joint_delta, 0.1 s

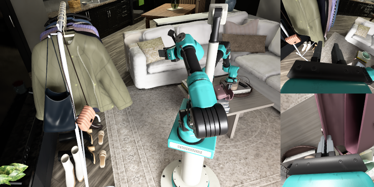R joints 104 53 77 8 46 -44, -202 -800 207, 8 25 -97, 91 38 17, 4. L joints -66 -35 125 120 -51 50, 209 135 941, 87 -40 -27, -42 -91 -1, 29. Camera -84 1087 1360, 35 -75 -56, -92 -38 -7

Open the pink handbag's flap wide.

R499501495506515492496
